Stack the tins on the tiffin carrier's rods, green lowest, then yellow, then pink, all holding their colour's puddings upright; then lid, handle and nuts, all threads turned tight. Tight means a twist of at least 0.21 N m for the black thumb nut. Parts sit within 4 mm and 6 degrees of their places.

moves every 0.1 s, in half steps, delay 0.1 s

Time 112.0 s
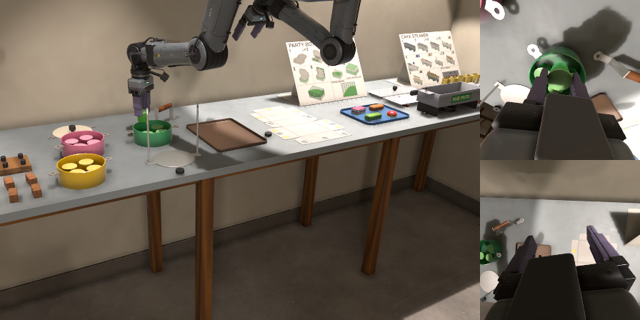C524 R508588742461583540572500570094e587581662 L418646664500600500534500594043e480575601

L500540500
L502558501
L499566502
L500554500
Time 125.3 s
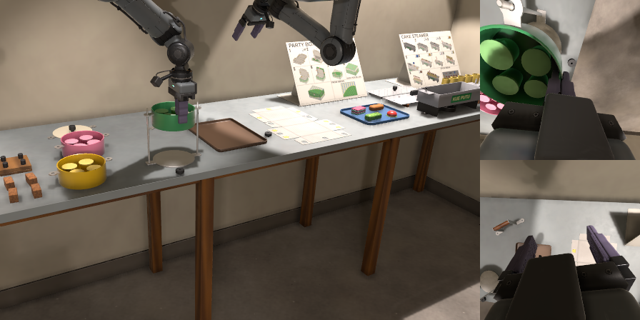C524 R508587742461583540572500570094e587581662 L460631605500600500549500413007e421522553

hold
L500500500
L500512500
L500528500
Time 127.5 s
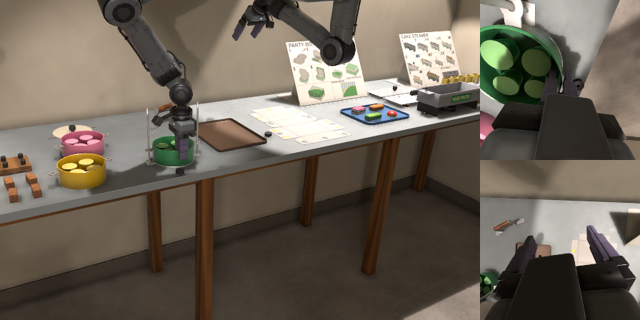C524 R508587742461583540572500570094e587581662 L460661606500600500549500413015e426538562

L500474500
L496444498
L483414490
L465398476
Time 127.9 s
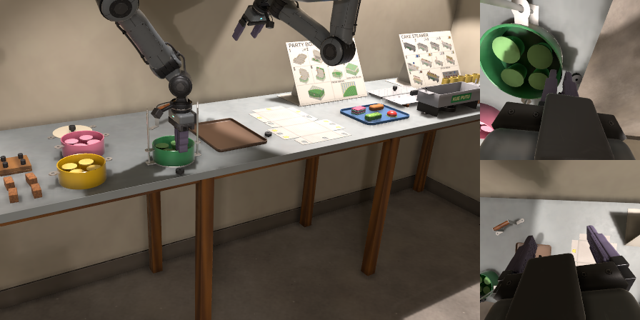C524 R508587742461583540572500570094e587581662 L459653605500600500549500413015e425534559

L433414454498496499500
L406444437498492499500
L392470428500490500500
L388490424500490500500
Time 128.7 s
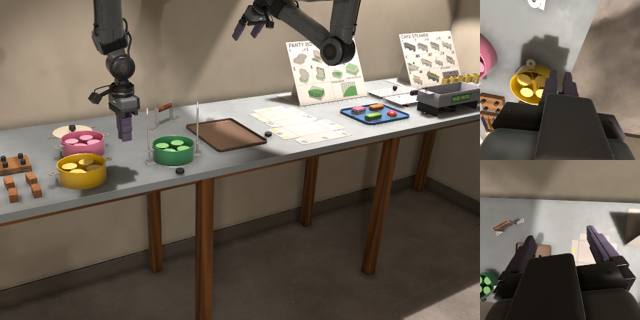C524 R508587742461583540572500570094e587581662 L418637578501600500559500419015e427510531

L411538441499490502500
L431544458500492500500
L460544472500494500500
L482538487499496502500
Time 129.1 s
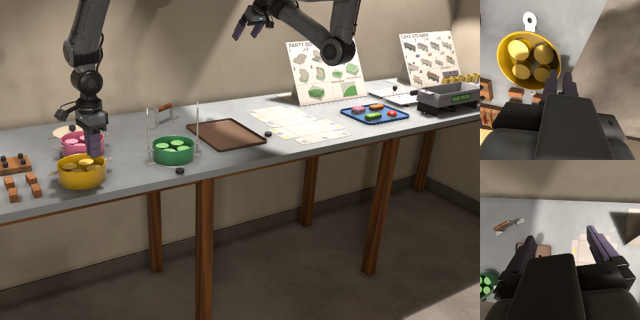C524 R508587742461583540572500570094e587581662 L400646566501600500564500423015e427513534

L495522496
L500506500
hold
hold
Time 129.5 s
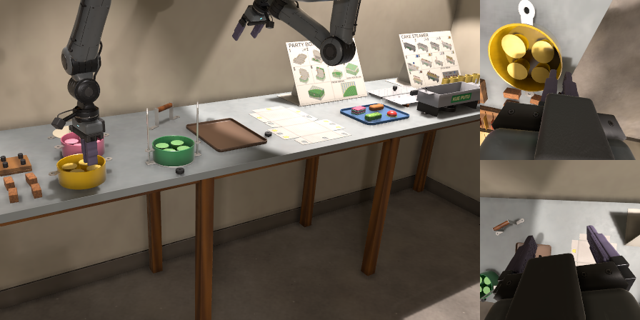C524 R508587742461583540572500570094e587581662 L398650565500600500565500424015e426516537

L500514500
L500532500
L503546499
L502550501
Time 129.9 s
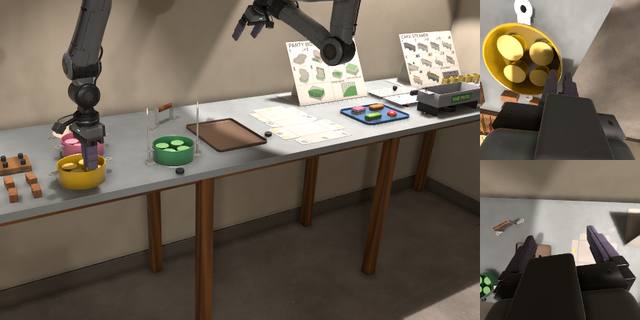C524 R508587742461583540572500570094e587581662 L398655565500600500565500424015e426519539

L502540501
L500526500
L498512499
hold
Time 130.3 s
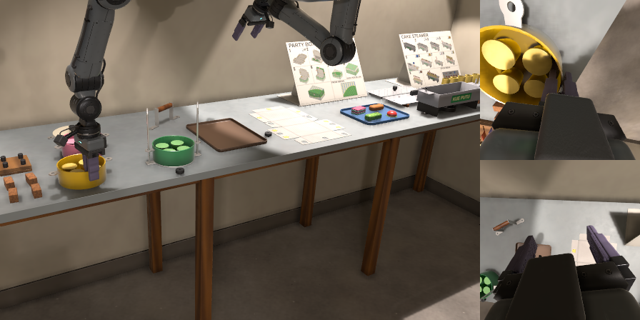C524 R508587742461583540572500570094e587581662 L399663565500600500565500424015e426525544

hold
L500500500500500500486
hold
hold
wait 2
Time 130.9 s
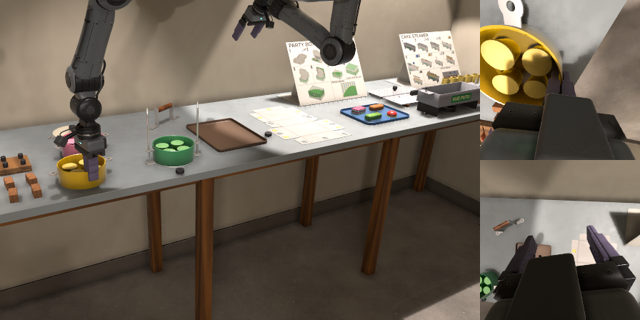C524 R508587742461583540572500570094e587581662 L399663565500600500565500424007e426526544

hold
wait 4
L500484500
L502468505
L507454523
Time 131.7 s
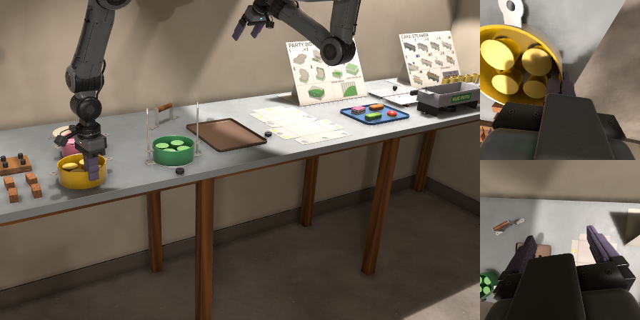C524 R509587742461583540572500570094e587581662 L399662565501600499565499424007e426525543

L514444545
L522440564502502501500
L528438576502504501500e492470498
L531438579502506501500
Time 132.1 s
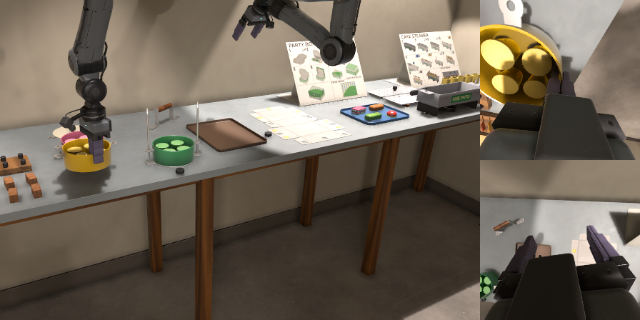C524 R508587742461583540572500570094e587581662 L402650574500600499565500424007e425518539

L531440579502506501500
L531440579501506498500
L530442581501508498500
L529442583502508501500
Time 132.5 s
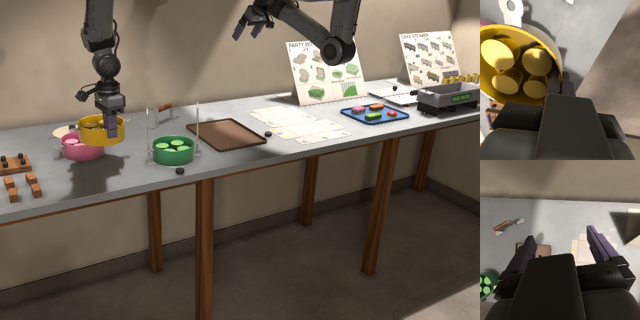C524 R508588742461583540572500570094e587581662 L409637591500600499561499421007e423514541

L532440582502506501500
L532440582500506500500
L532442582500508500500e483492549
L532442582502508501500e483488554
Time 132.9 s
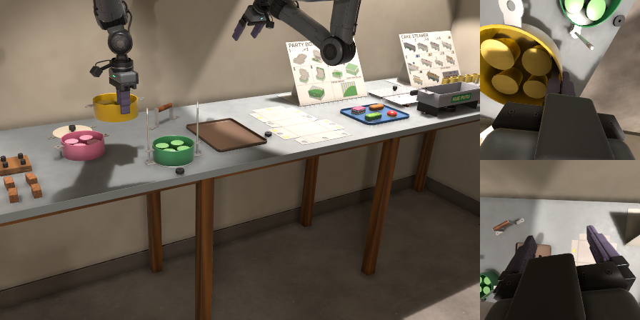C524 R508588742461583540572500570094e587581662 L416624609500600499557499418007e420513549

L530442581502508501500e486492557
L530444581502506501500e487492558
L531448579503506499500e489488564
L527454568501506498500
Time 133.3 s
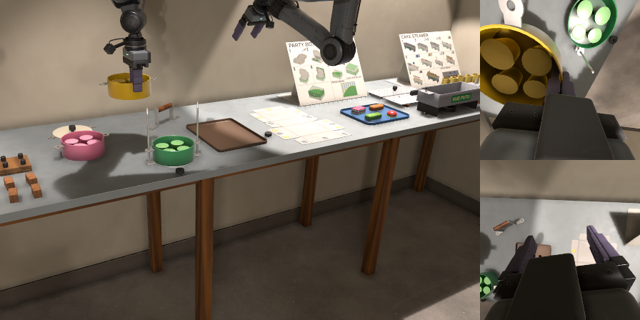C524 R508587742461583540572500570094e587581662 L423612627500600499553500415007e416511562

L521464557502504501500
L515476543502504501500
L511486528e499490530
L504492515e498490513
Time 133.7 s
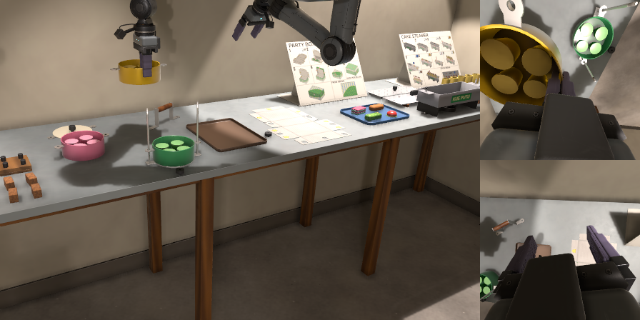C524 R508587742461583540572500570094e587581662 L428604639500600499549499413007e415509573

Le499494502
L500498500
L499496502504500502500
L499498502
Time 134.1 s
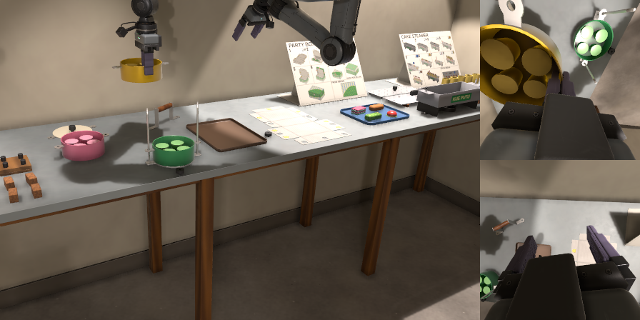C524 R508588742461583540572500570094e587581662 L429603641500600499549499413007e415507575

hold
hold
hold
L510498489
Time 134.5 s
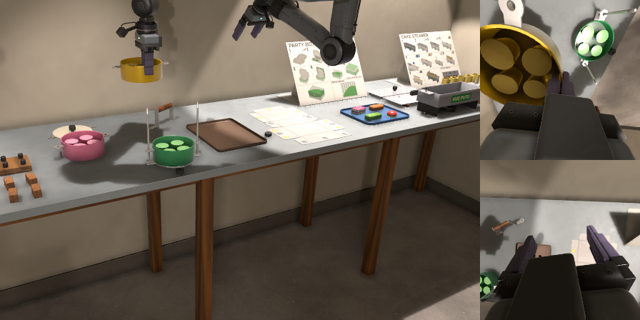C524 R508587742461583540572500570094e587581662 L429603641500600500549500413007e415507575

L522500473
L537504456
L548506441
L556506434
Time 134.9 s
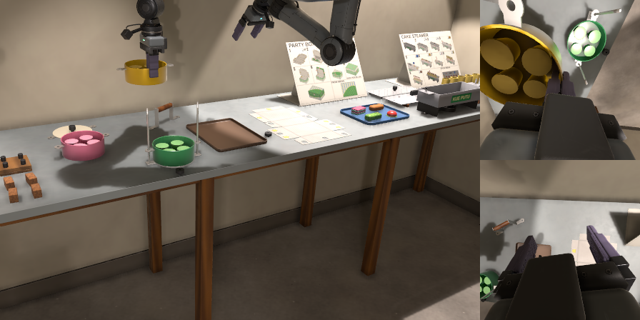C524 R508587742461583540572500570094e587581662 L435604634500600501549501413007e415508570

L559506433500498500500
L559508433
L557510432e509504458
L558514430e509502458
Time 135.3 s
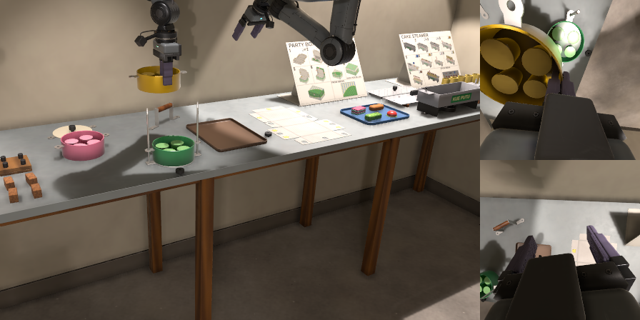C524 R508587742461583540572500570094e587581662 L448606619500600500550500413007e417510560

L555518436
L542536449
L526552468
L511556486
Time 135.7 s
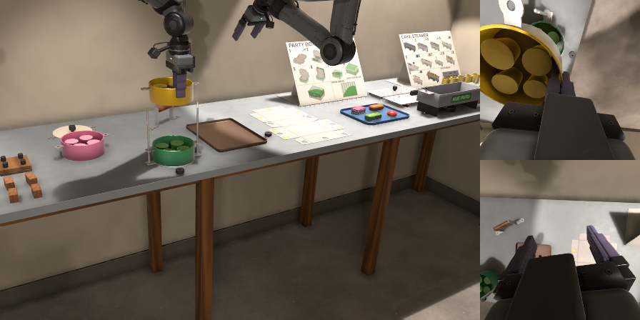C524 R508588742461583540572500570094e587581662 L459613607500600500550500413007e419512552

L504552495
L500538500
L499524502
L497510501
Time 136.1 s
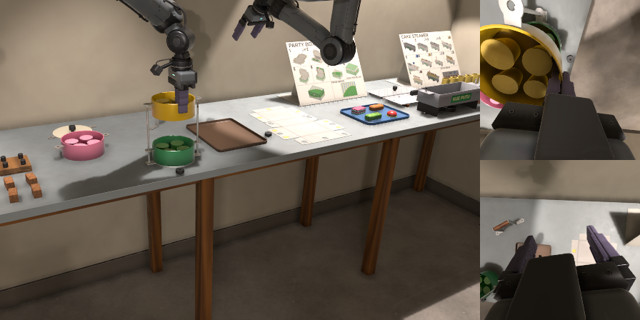C524 R508587742461583540572500570094e587581662 L460623605500600500550500413007e420518553

hold
hold
L500500500
L499506502
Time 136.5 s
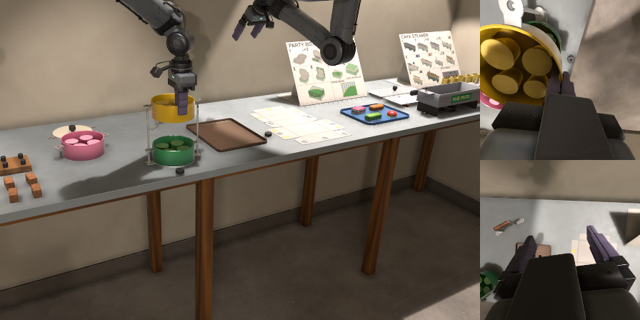C524 R508587742461583540572500570094e587581662 L460624605500600500550500413007e420519553

L499508502
L500508500
L500508500
L500508500
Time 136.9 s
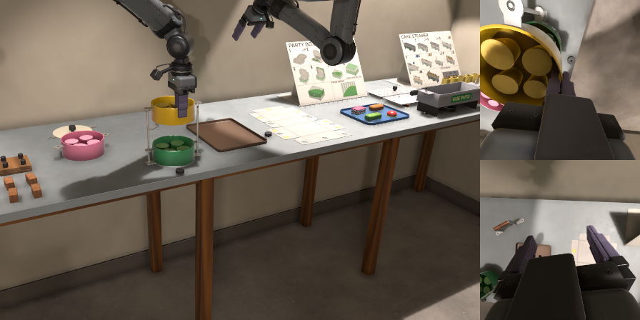C524 R508587742461583540572500570094e587581662 L460627605500600500550500413007e420520553

L499508502
L500510500
L500510500
L500508500
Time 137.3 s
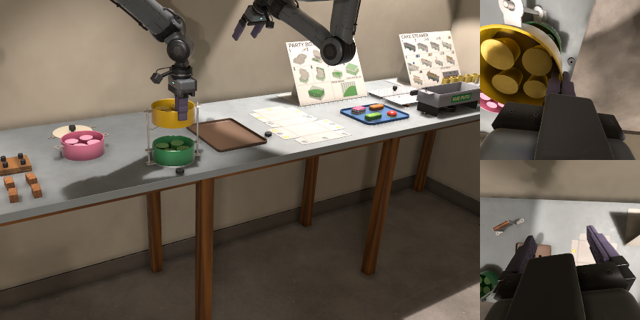C524 R508587742461583540572500570094e587581662 L460629605500600500550500413007e421521553

L499508502
L499510502
L499506502
L500500500
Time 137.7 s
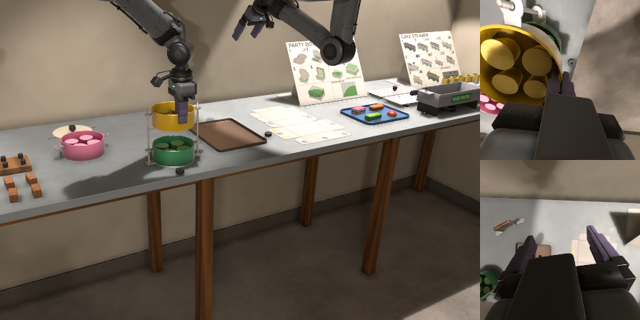C524 R508587742461583540572500570094e587581662 L460632606500600500550500413007e421522554

hold
hold
L500514500
L500530500
L499544502e503518517
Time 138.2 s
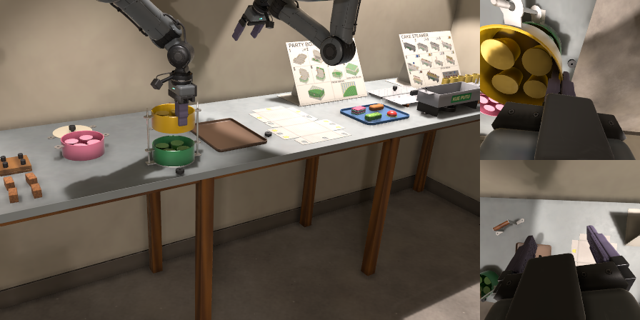C524 R508587742461583540572500570094e587581662 L460634605500600500550500413007e421523554

L497550501
L499546502
L501536498
L500524500
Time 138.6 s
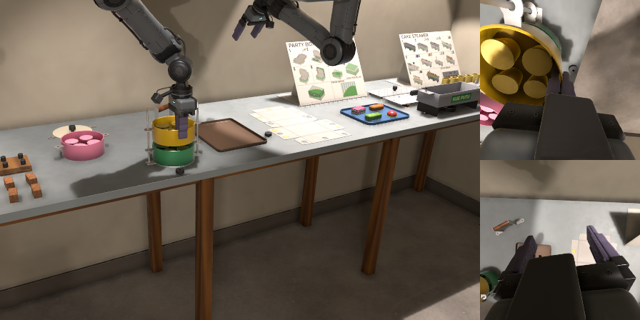C524 R508587742461583540572500570094e587581662 L460645605500600500550500413007e422528558

L499516502500500500510
L499508502500500500507
hold
hold
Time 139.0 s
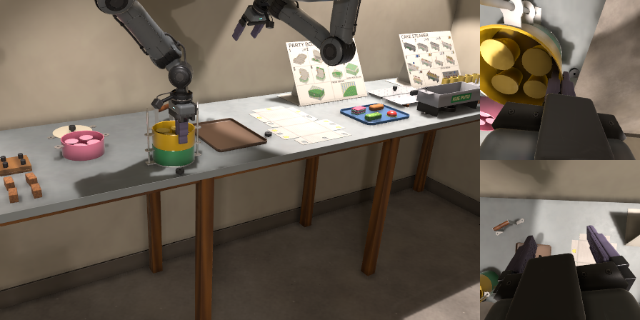C524 R508587742461583540572500570094e587581662 L460648606500600499550499413007e423530559

hold
hold
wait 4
L501500498
hold
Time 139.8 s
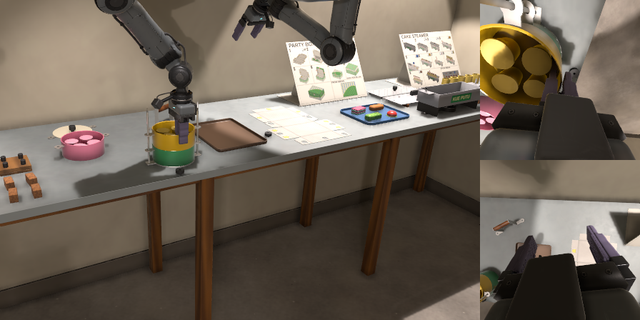C524 R508588742461583540572500570094e587581662 L460648606500600500550500413014e423530559

hold
hold
L500476500
L498448504500500500503
L486426524
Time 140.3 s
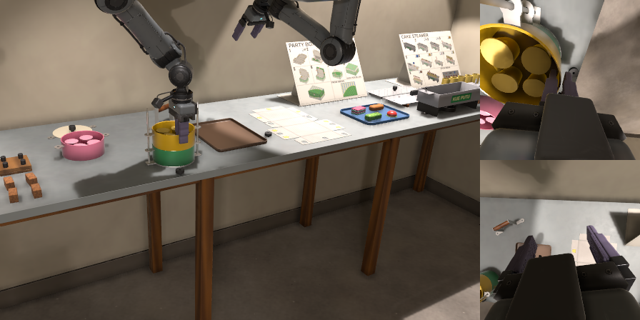C524 R508587742461583540572500570094e587581662 L460646605500600500550500413014e423529558

L475420552500498500500
L461450586500496500500e483480558
L443488604500494500500e489496583
L418510592498490499500
